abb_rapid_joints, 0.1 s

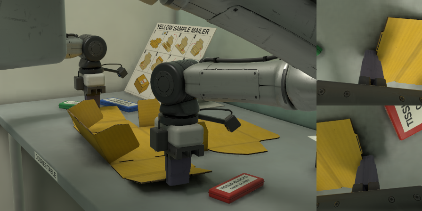R joints 60 34 -96 120 57 -84 113, 350 -97 24, -1 -1 -100, -40 -92 1, 0. L joints 46 45 -48 71 59 -86 -8, 579 420 28, 1 0 -100, -40 -92 -1, 0. Torso joints 358. Base. Camera -244 -599 336, 72 66 -23, 68 -73 0
T_ROB_R: MoveAbsJ [60.0,33.9,-96.0,120.3,57.1,-84.2,113.1], vmax, fine, tool0;
T_ROB_R: g_MoveTo 0.0;
T_ROB_L: MoveAbsJ [45.9,44.6,-48.2,70.6,59.2,-86.5,-7.9], vmax, fine, tool0;
T_ROB_L: g_MoveTo 0.0;
Set_torso [358.3];
Set_base [0.0,0.0,0.0];

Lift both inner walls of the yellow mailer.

T_ROB_R: MoveAbsJ [61.5,31.8,-94.2,120.5,59.2,-86.1,114.4], vmax, fine, tool0;
T_ROB_R: g_MoveTo 0.1;
T_ROB_L: MoveAbsJ [45.9,45.5,-47.7,75.5,60.0,-89.2,-5.0], vmax, fine, tool0;
T_ROB_L: g_MoveTo 0.1;
